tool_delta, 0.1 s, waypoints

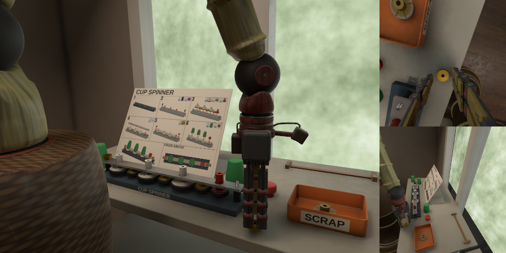R 124 295 517, 0 100 0, -22 0 -97, 44. Camera 338, -1 21 98, 100 4 0

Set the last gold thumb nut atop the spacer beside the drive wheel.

R500500506500500501500
